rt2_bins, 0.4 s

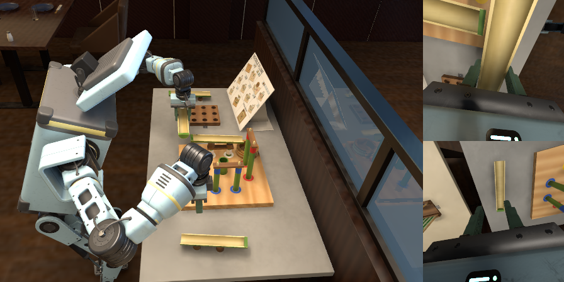R 415 -409 316, 7 5 -100, 13 99 5, 42. L 464 197 209, -1 -1 -100, -99 14 1, 47. Base. Camera 244 -1124 1193, 21 74 -64, 97 -23 5

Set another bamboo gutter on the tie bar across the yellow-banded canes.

0 128 128 128 128 128 128 158 144 56 134 127 128 130 170 128 128 128
